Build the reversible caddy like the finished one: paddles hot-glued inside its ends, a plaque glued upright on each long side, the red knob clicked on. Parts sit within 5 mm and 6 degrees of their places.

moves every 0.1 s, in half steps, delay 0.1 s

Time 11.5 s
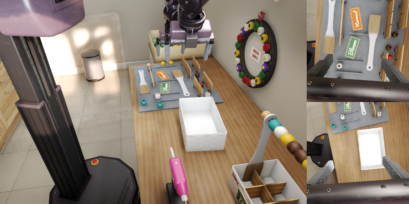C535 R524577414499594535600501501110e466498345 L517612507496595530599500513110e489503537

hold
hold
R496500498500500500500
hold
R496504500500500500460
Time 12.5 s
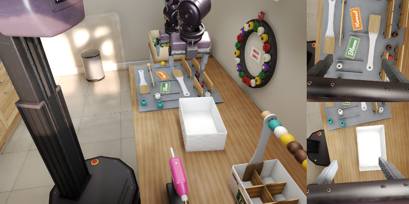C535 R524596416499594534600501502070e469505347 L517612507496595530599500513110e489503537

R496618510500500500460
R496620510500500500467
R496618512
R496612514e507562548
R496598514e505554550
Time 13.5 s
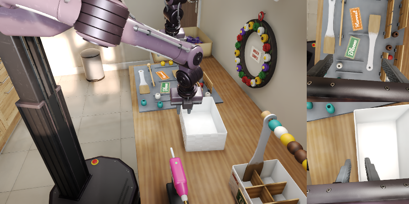C535 R524638422499594534600501502030e472530363 L517612506496595530599500513110e489503537

hold
hold
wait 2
R494496498
hold
hold
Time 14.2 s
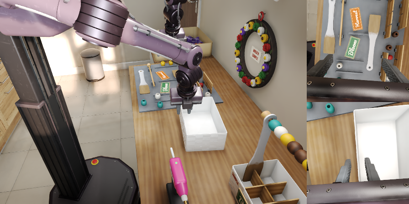C535 R524638422499594534600500502030e472530362 L517612507496595530599500513110e489503537

R496498498
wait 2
R498502500
R496508502
R496518506
R496528508
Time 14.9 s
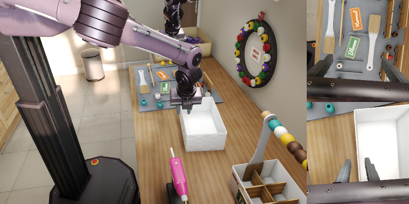C535 R524639422499594534600500502030e472532364 L517612507496595530599500513110e489503537

R496528510
R496524508
R496518506
R498512502
R496506502
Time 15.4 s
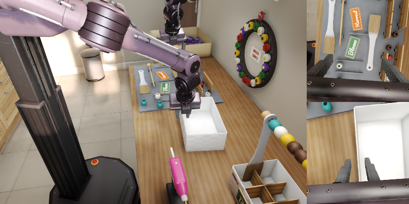C535 R524646425499594534600500502030e471536369 L517612507496595530599500513110e489503537

R496502500502502500500
R498498498
R498496498500500498470
hold
R498498498500500500500
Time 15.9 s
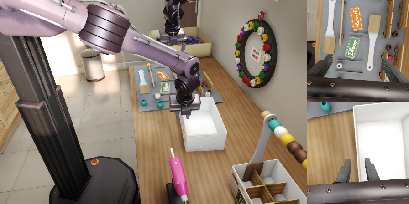C535 R523647425499594534600500502030e471537369 L517612506496595530599500513110e489503537

hold
hold
hold
hold
hold
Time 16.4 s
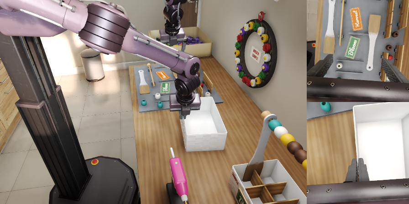C535 R524647425499594534600500502002e471537369 L517612507496595530599500513110e489503537

R494496498
R490494496500498500500
R478490490500496500500
R462490485500494500500
R444492481500492500500
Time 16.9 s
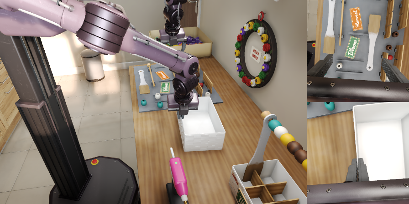C535 R519646424498594534600501505002e470535364 L517612507496595530599500513110e489503537

R428494479500490498500e487488446
R420496479502492498500e483488444
R420498481502494500500
R430500485500494500500
R442502489
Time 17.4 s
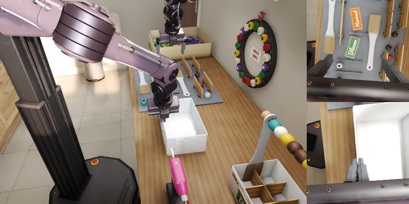C535 R499645419496594534599500512002e465533349 L517612506496595530599500513110e489503537

R464504492500498500500
R482506494
R492504498
R496502500
hold
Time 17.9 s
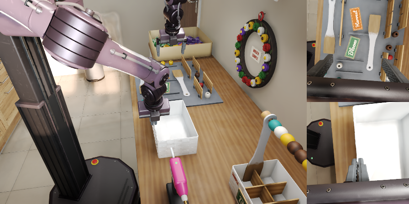C535 R494647418496594534599500513002e463534346 L517612507496595530599500513110e489503537

hold
R498500498500500500528
hold
hold
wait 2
R498498498
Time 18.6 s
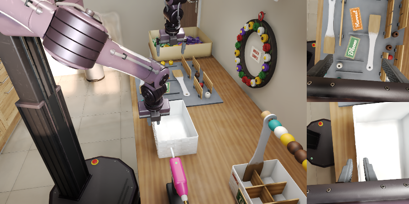C535 R494647418496594534599500513030e463534346 L517612507496595530599500513110e489503537

R498496498 L498500498
R498490496 L506512502
R498482492500498498540 L518530506498500500460
R498474482502494494540 L532558510496498500460
R494470470504488486540 L546580513494498500460
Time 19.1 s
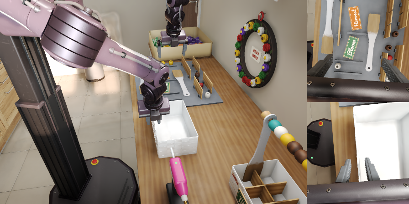C535 R494643416497594534599498515030e462531343 L521619508495596529599501514110e491506535

R485474454508476470540 L550594511490498498500e510578480
R477482440511464456540 L550600509490498498500
R471490434513456446530e413492415 L538600505492500496460
R467498430515450440500e393508419 L530592498494504496462e505574456
R467502428515448436500e379520432 L516570496
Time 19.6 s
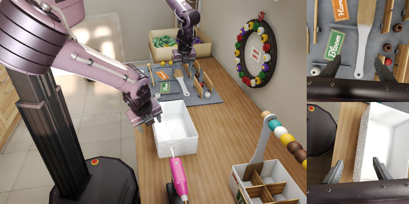C535 R489639402519587545583461541074e442527322 L533644510496597522599501514060e493526526

R471504428513450434500e389518452 L506546496
R473506424511456430500e408520471 L504520496500502496500
R477508422507462428500e428522485 L500506500
R481510418501472424500e450528497
R485512414495484422500e468542508
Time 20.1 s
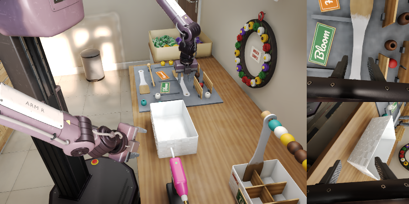C535 R482641381545561565520422559074e417533314 L535653509497598522599500513044e493531522

R491516412485496422500
R501516416475508424500
R511514422467522430500
R523510430461530437500
R537504441453536441500
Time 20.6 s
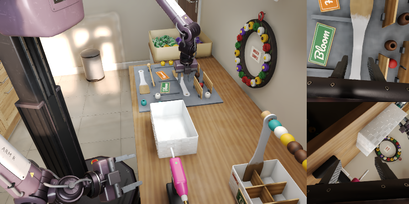C535 R482645357580531552472443577074e410552323 L535653509497598522599500513044e493531522

R551496453451538447500
R566486467453536455500
R574480479457532461500e505562572
R562480491470522470500e503548560
R538484497482514482500e505528540
